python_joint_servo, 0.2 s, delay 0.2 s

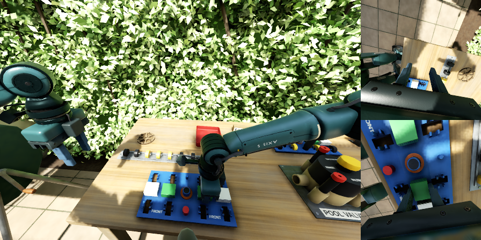R joints 104 26 -114 122 -88 69 5, 338 -70 33, 1 0 -100, 100 -4 1, 37. L joints 119 73 -100 122 108 -102 -42, 346 310 193, -1 0 -100, 100 -3 -1, 45. Torso joints 291. Base. Camera 119 4 460, 85 4 -53, 5 -100 0
right.servo_j([1.821, 0.459, -1.985, 2.128, -1.540, 1.200, 0.087])
right.gripper.move(0.037)
left.servo_j([2.086, 1.281, -1.737, 2.132, 1.879, -1.780, -0.734])
left.gripper.move(0.045)
torso.move(0.291)
base.move(0.000, 0.000, 0.000)

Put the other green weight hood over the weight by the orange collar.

right.servo_j([1.791, 0.452, -2.007, 2.116, -1.578, 1.182, 0.091])
right.gripper.move(0.027)
left.servo_j([2.084, 1.277, -1.739, 2.126, 1.878, -1.779, -0.736])
